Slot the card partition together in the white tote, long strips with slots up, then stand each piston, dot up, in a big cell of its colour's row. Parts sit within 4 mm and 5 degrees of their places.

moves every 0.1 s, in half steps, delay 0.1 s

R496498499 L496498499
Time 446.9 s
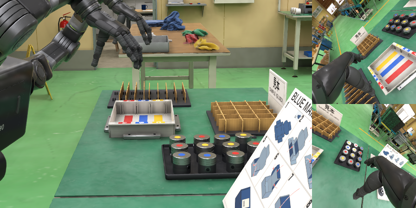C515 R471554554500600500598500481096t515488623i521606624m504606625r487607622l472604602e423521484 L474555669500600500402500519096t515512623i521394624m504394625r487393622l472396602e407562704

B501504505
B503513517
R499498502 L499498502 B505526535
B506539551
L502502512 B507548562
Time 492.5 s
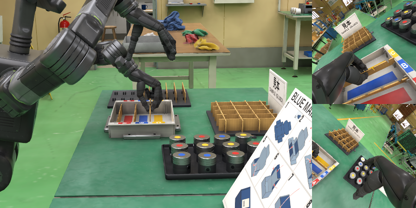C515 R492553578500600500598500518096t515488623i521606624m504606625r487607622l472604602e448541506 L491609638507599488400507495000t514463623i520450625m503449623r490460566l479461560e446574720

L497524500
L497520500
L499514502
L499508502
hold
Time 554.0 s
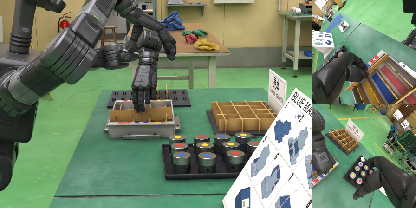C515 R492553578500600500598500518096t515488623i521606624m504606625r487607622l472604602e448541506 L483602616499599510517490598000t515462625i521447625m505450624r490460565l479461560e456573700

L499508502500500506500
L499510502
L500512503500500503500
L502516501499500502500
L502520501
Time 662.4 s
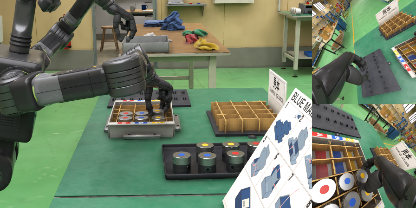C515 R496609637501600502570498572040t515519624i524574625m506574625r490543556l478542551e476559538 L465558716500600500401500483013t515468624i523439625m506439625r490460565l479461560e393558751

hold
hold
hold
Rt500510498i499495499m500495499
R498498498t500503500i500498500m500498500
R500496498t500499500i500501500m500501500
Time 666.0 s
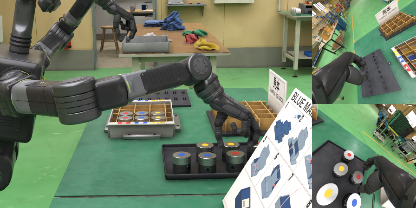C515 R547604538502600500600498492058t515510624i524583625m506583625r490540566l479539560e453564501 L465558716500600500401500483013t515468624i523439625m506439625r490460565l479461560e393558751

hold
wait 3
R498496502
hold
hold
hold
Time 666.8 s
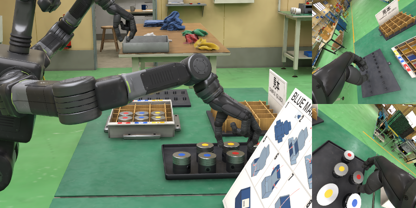C515 R547604539502600500600498493058t515510624i524583625m506583625r490540566l479539560e453564501 L465558716500600500401500483013t515468624i523439625m506439625r490460565l479461560e393558751

R498506500
R500514500500502500500
R500524500
R498526500
R496524500
R498516500
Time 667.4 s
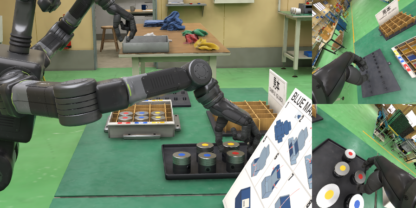C515 R547609539502600500600498492058t515510624i524583625m506583625r490540566l479539560e453566501 L465558716500600500401500483013t515468624i523439625m506439625r490460565l479461560e393558751

R498506500
hold
R498498500
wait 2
Rt500506500i500494500m500494500
R498498500t500511500i500489500m500490500
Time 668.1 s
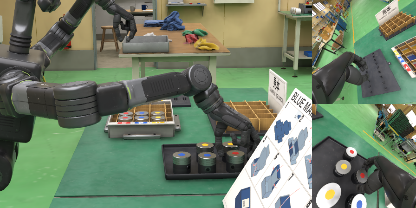C515 R547611539502600500600498492056t515511624i524583625m506582626r490540566l479539560e453567501 L465558716500600500401500483013t515468624i523439625m506439625r490460565l479461560e393558751

Rt500505500i500498500m500498500
Rt499500500i500499500m500499500
Rt500499500i500499500m500499500
Rt500506499i499494499m500494499r500500499l500500499
Rt501512498i499492499m500492498r500500497l500500497
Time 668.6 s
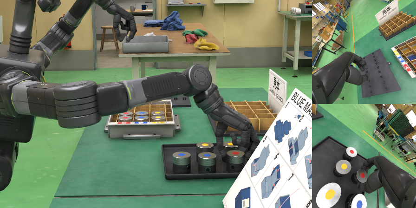C515 R547611539502600500600498492046t515516625i524577625m506577626r490540566l479539560e453567501 L465558716500600500401500483013t515468624i523439625m506439625r490460565l479461560e393558751

Rt500501500i500499500m500499500r500500501l500500501
Rt500505500i500498500m500498500r500500501l500500501
Rt500510499i500495500m500496499r500501498l500501499
Rt501515497i499493499m500493498r500500497l501500497
Rl501500497
R498490500t501515497i499492498m500492498r500500497l501501498
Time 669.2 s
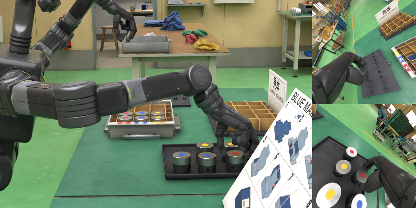C515 R547611539502600500600498492041t515518624i524575626m506574625r490541563l479540557e453567501 L465558716500600500401500483013t515468624i523439625m506439625r490460565l479461560e393558751

R498476500l500500498
R498452500r500500497l500500498
R498432500i499492499r500500497l500500498
R488424516500496500500
R468432544500490500500r500501497l500501498
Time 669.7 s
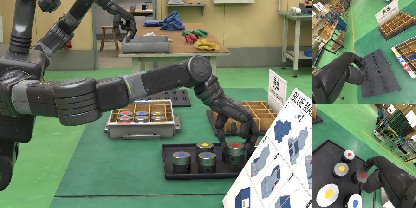C515 R547601539502600500600498492040t515519624i524574625m506574625r491540559l479540554e453563501 L465558716500600500401500483013t515468624i523439625m506439625r490460565l479461560e393558751

R450450572500484500500
R438470586500480500500
R435488594500480500500r499501499l500501499e498488500
R435494594500478500500e502486504
R433498596500478500500
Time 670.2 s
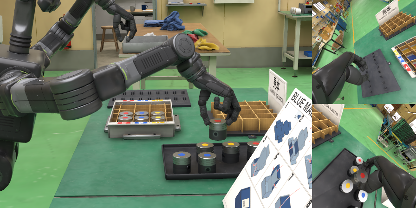C515 R534593558503600500600497506040t515519624i524574625m506574625r490541557l478541552e452560501 L465558716500600500401500483013t515468624i523439625m506439625r490460565l479461560e394559751

R433498594500478500500r500501499
R433498596500478502500
R433498596500478502500
R435498596502478502500
R435498594502478500500e526482532
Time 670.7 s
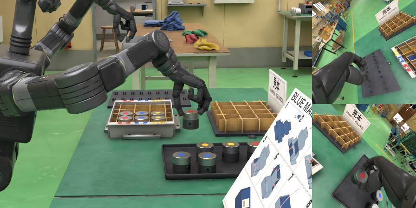C515 R517593582503600500597497525040t515519624i524574625m506574625r490542556l478542551e457558506 L465558716500600500401500483013t515468624i523439625m506439625r490460565l479461560e394559751

R435498594502480500500e526476538
R433496594500478500500
R433498594500478500500
R435496594500478500500
R435498594502480500500
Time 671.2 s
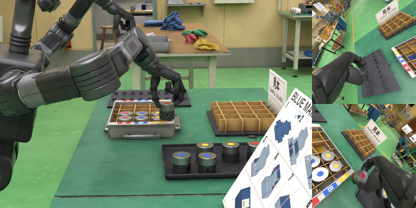C515 R501593606503600501590497543040t515519624i524574625m506574625r490542556l478542551e464552518 L465558716500600500401500483013t515468624i523439625m506439625r490460565l479461560e393558751

R432498594500478502500e532474568
R432498592500478502500e530474574
R433496594500478500500e528474582
R433498594502478500500e526482586
R435500594502478500500e522482586
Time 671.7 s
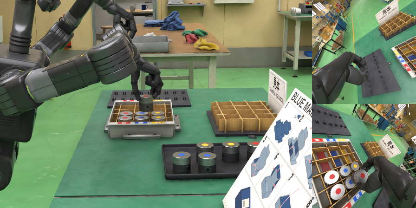C515 R484593630502600501581498559040t515519624i524574625m506574625r490542556l478542551e472546537 L465558716500600500401500483013t515468624i523439625m506439625r490460565l479461560e393558751

R440504586502480500500
R446506574502484500500
R456512556500488500500
R470516536500490500500
R484514520
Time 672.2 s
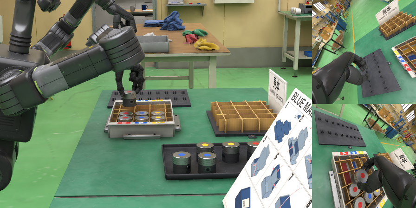C515 R471595649502600501572498570040t515519624i524574625m506574625r490542556l478542551e475544555 L465558716500600500401500483013t515468624i523439625m506439625r490460565l479461560e393558751

R494508506502498500500
hold
hold
hold
hold
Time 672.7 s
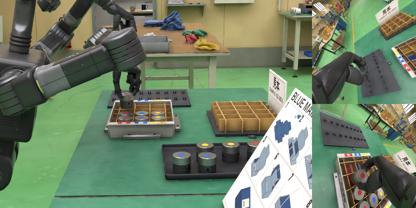C515 R470597651502600502570497571040t515519624i524574625m506574625r490542556l478542551e475545556 L465558716500600500401500483013t515468624i523439625m506439625r490460565l479461560e393558751

hold
hold
R498498496
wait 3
R498504496
R498512496
R498518496
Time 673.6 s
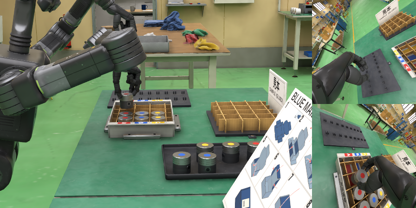C515 R469598650502600502570497571040t515519624i524574625m506574625r490542556l478542551e476546556 L465558716500600500401500483013t515468624i523439625m506439625r490460565l479461560e393558751

R500520498
R498522498
R498524498
R496526498
R498528498
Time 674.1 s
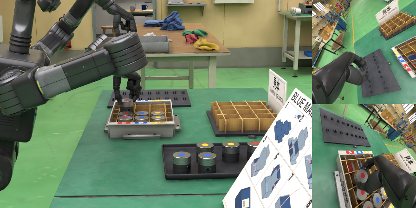C515 R470604650502600502570497571040t515519624i524574625m506574625r490542556l478542551e477549556 L465558716500600500401500483013t515468624i523439625m506439625r490460565l479461560e393558751

R498526498
R498520498
R496514498t500514497r500501500l500500499
R498506498
R498502498
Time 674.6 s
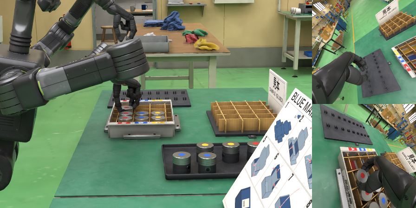C515 R469610650502600502570497571040t515519624i524574625m506574625r490543556l478542551e478552557 L465558716500600500401500483013t515468624i523439625m506439625r490460565l479461560e393558751

hold
hold
R500500498t500507499i500496499m500496499
R500498498t501500500i500499500m500499500
R500494498t500499500i500501500m500501500
R500490500t500499500i500502500m500502500
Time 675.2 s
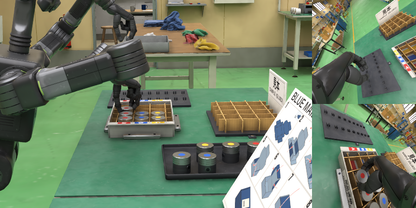C515 R469610650502600502570498571042t515517624i524575625m506574625r490543556l478542551e478552557 L465558716500600500401500483013t515468624i523439625m506439625r490460565l479461560e393558751

R502478500t500499500i500503500m500503500
R502466498t500498500i500503500m500503500
R506454486500504500500t500494500i500507500m500507500r500498503l500499503
R514450468500510500500t500494500r500499503
R528454440500518500500m500505500r500498507l501498506
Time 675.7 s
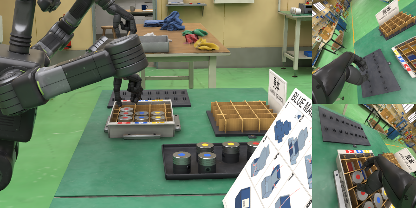C515 R471603649502600502572498570052t515513624i524580625m506580625r490542557l478541552e477549556 L465558716500600500401500483013t515468624i523439625m506439625r490460565l479461560e393558751

R540466414500526500500l501499503e480484422
R547480398500532500500r500500504e476490410
R549490396500534500500r500500502l500500502
R549496396500534500500r500500502
R551498394500534500500
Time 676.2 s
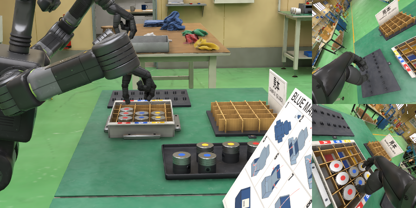C515 R483597625502600502588497548058t515510624i524583625m506583625r490541564l478539557e471547533 L465558716500600500401500483013t515468624i523439625m506439625r490460565l479461560e393558751

R551498394500532500500l500500502
R549498396500532500500r500499501
R549498396498534500500
R549500396498534500500l501500501e460512440
R551498396498534500500
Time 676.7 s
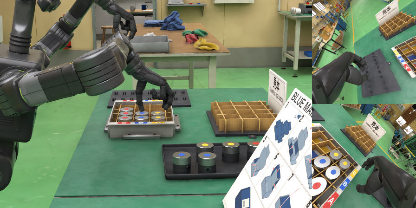C515 R496597599502600501598498520058t515510624i524583625m506583625r490540566l478539559e461552514 L465558716500600500401500483013t515468624i523439625m506439625r490460565l479461560e393558751

R549498396500532500500
R551498394500534498500
R549500394500534498500
R549498396498534500500
R549498394498534500500
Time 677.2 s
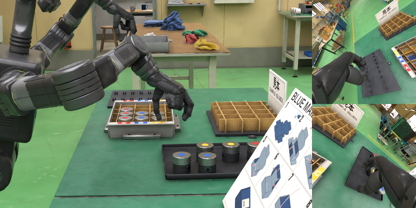C515 R508597575503600501600497494058t515510624i524583625m506584625r490540566l479539560e454557503 L465558716500600500401500483013t515468624i523439625m506439625r490460565l479461560e394558751

R549498398500532500500e474510478
R549498396500532500500e476508480
R549500396500532498500e482510484
R549506398498534498500e488512488
R542514412498528498500
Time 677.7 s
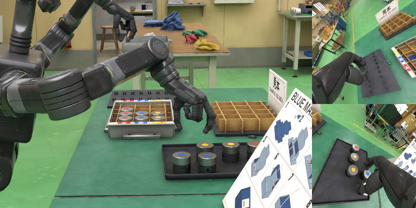C515 R522597549502600500594498467058t515510624i524583625m506584625r490540566l479539560e447560497 L465558716500600500401500483013t515468624i523439625m506439625r490460565l479461560e394559751

R534522428498524500500
R522526452500516500500
R512526474
R504516490500504498500
hold
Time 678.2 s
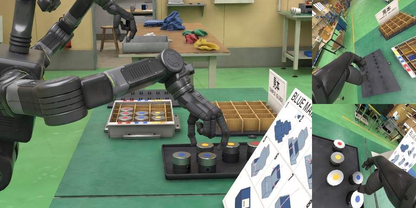C515 R529604535502600499588498452058t515510624i524583625m506584625r490540566l479539560e446564495 L465558716500600500401500483013t515468624i523439625m506439625r490460565l479461560e393558751

hold
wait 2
R498498500
R498498502
hold
hold
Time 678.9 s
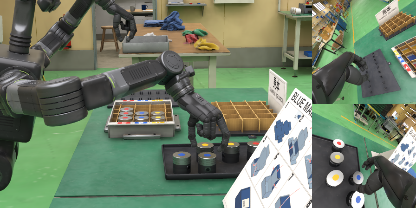C515 R529604536502600499588497452058t515510624i524583625m506584625r490540566l479539560e446564495 L465558716500600500401500483013t515468624i523439625m506439625r490460565l479461560e393558751

hold
R498506500
R496514502
R496524500
R498526500
R498524500
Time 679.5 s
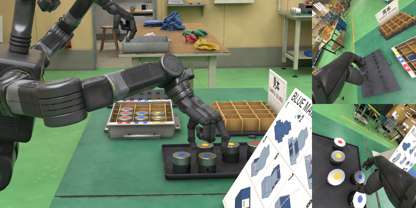C515 R528607536502600499588497452058t515510624i524583625m506584625r490540566l479539560e446564495 L465558716500600500401500483013t515468624i523439625m506439625r490460565l479461560e393558751

R498516500
hold
hold
hold
Rt500504500i500497500m500497500
Rt500506500i500491500m500492500
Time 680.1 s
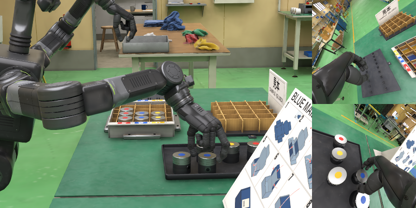C515 R528611536502600499588497452057t515511624i524583625m506583625r490540566l479539560e446566495 L465558716500600500401500483013t515468624i523439625m506439625r490460565l479461560e393558751

Ri500495500m500490500
Rt500505500i500495500m500495500
Rt500504500i500496500m500496500
hold
Rt500502500i499499500
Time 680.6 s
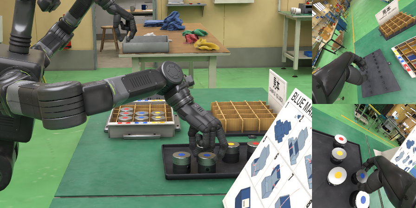C515 R529611536502600499588497452043t515517624i524574625m506574626r490540566l479539560e446566495 L465558716500600500401500483013t515468624i523439625m506439625r490460565l479461560e393558751

Rt501507499i499498499m500496498r500500498l500500498
Rt501513498i499495499m500494498r500500497
Rt501514498m500494498l501500497
R498496500t501514498i500493499m500492498r500500497
R498484500t500514498r500500497l501500498
R498466500l500500498
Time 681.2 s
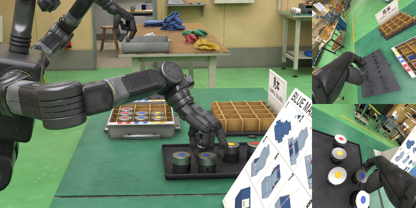C515 R528610536502600499588498452040t515518624i524574625m506573625r490540562l479539557e446566495 L465558716500600500401500483013t515468624i523439625m506439625r490460565l479461560e393558751

R500442500r500500497l500500498
R496428506500498500500
R486428532500488500500r500501497l500501498e506472510 Le498500500
R472440562500480500500e508472512
R462460588498472500500e514476516
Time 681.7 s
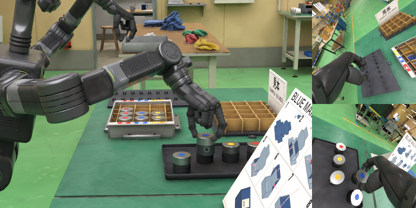C515 R527597540502600499590498456040t515518624i524574625m506573625r491540559l479540553e446562496 L465558716500600500401500483013t515468624i523439625m506439625r490460565l479461560e393558751

R459478602500468500500t501514498r499501498l500501498e518482518
R457492606500464500500e522486522
R457498608500464500500e524484524
R457498608500464500500r500502499
R457496606502466502500
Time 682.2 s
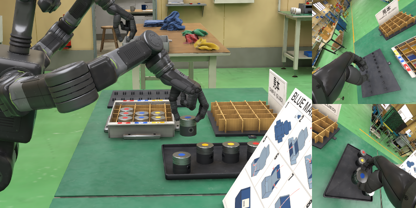C515 R516593568503600499599497487040t515518624i524574625m506573625r490542556l478541551e452556502 L465558716500600500401500483013t515468624i523439625m506439625r490460565l479461560e393558751

R457498606502466502500
R457496606502466500500
R457498604500466500500
R459498604500466500500e536480550
R457498606500464500500e536478556
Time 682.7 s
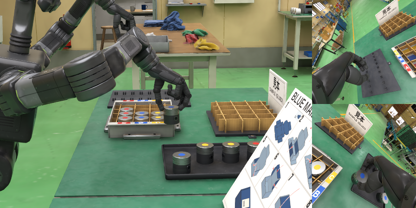C515 R505593595502600500599498516040t515518624i524574625m506573625r490543556l478541551e461552513 L465558716500600500401500483013t515468624i523439625m506439625r490460565l479461560e393558751

R457496606502464500500e534478560
R457496606502466500500
R457498606502466500500
R457498604502466500500
R457498604500464500500
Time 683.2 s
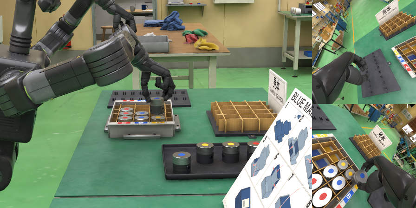C515 R494593622502600501589498545040t515518624i524574625m506573625r490543556l478541551e470548530 L465558716500600500401500483013t515468624i523439625m506439625r490460565l479461560e393558751

R459498604500464500500
R459502602502466500500e524496582
R462504590502470500500e518498572
R468508574502476500500e514504562
R476514552502482500500e510506546
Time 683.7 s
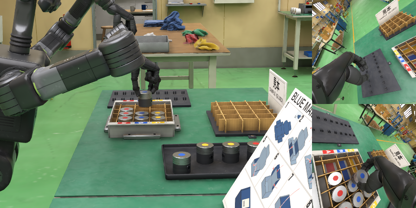C515 R484594646502600501574498568040t515518624i524574625m506573625r490543556l478541551e475547549 L465558716500600500401500483013t515468624i523439625m506439625r490460565l479461560e393558751

R484516532502488500500e508510528
R492512512
hold
R500496498
hold
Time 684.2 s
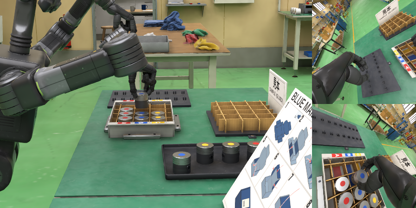C515 R483597651502600502570498571040t515518624i524574625m506573625r490543556l478541551e476548553 L465558716500600500401500483013t515468624i523439625m506439625r490460565l479461560e393558751

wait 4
R498498496
hold
hold
hold
R502506498
R502514498
R502520498
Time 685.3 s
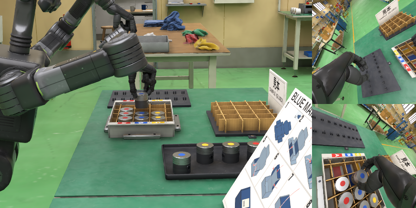C515 R483598650502600502570498571040t515518624i524574625m506573625r490543556l478541551e477549553 L465558716500600500401500483013t515468624i523439625m506439625r490460565l479461560e393558751

R500518498
R498520498
R496524498t502514497m500493499
R496530498
R498528498
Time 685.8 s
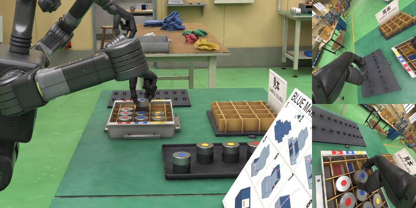C515 R483604650502600502570498571040t515518624i524574625m506573625r490543556l478541551e478553553 L465558716500600500401500483013t515468624i523439625m506439625r490460565l479461560e393558751

R498524498
R498520498
R496514498
R498508498
hold
